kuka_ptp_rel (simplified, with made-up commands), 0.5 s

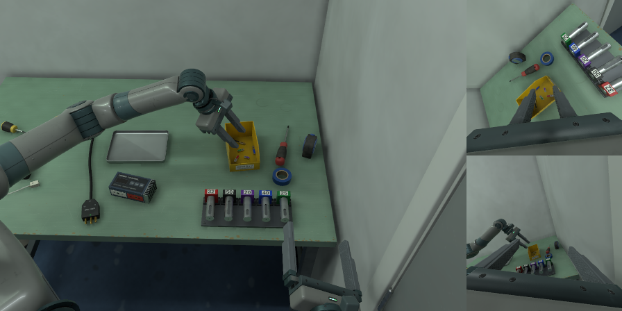R joints 18 29 32 124 -94 78 2, 580 -354 292, 75 65 -7, 57 -71 -42, 128. L joints 72 21 -56 83 57 -86 -25, 794 74 155, 42 -24 -87, -89 -30 -35, 45. Torso joints 655. Camera 97 -559 1081, 50 46 -73, 68 -73 0

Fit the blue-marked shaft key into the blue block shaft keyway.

R: PTP_REL {A1 0.00, A2 0.00, A3 0.00, A4 0.05, A5 -0.02, A6 0.00, A7 0.04}
L: PTP_REL {A1 -0.70, A2 -4.10, A3 -1.67, A4 -4.20, A5 -5.84, A6 -1.48, A7 10.27}
